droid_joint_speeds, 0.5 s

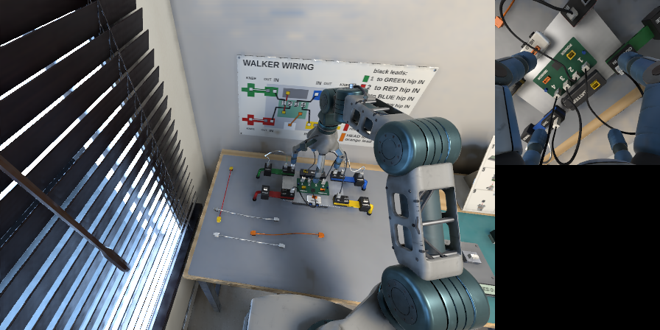R joints 45 -65 40 74 0 65 17, 623 44 179, 1 0 -100, 100 5 1, 134, tips 0 -76 157, 76 0 157, 0 76 158, -76 0 158. Torso joints 578. Base. Camera 17 178 806, 65 13 -75, 19 -98 0

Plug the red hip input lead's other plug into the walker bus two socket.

[-0.01, 0.01, 0.06, 0.01, -0.02, -0.06, 0.01, 0.16, 0.000, 0.000, 0.000, 0.000, 0.000, 0.000, 0.000, 0.000, 0.000, 0.000, 0.000, 0.000, 0.000, 0.000, 0.000, 0.000]
